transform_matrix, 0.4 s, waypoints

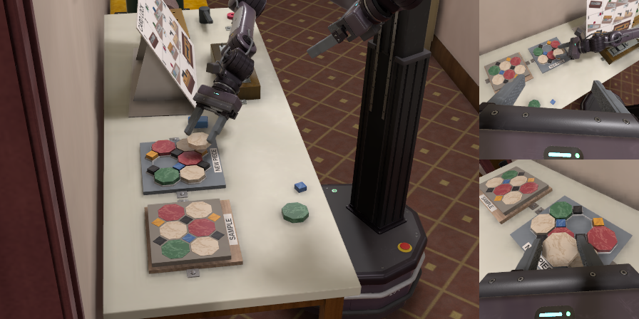R 649 103 922, 76 34 -56, 41 -91 0, 57. L 496 371 1248, 37 -64 -68, -86 -51 1, 110. Base. Camera 1411 1453 1920, -45 -69 -57, -84 54 0
right matrix: 0.507 0.410 0.758 0.649 0.228 -0.912 0.340 0.103 0.831 0.001 -0.557 0.922; gripper: 0.057
left matrix: 0.357 -0.857 0.371 0.496 -0.576 -0.515 -0.635 0.371 0.736 0.013 -0.677 1.248; gripper: 0.110
base: 0.000 0.000 0.000

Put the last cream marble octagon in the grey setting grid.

right matrix: 0.516 0.351 0.782 0.731 0.196 -0.936 0.291 0.093 0.834 0.003 -0.552 0.911; gripper: 0.049
left matrix: 0.356 -0.857 0.372 0.496 -0.576 -0.515 -0.635 0.372 0.736 0.012 -0.677 1.248
base: 0.000 -0.001 0.000
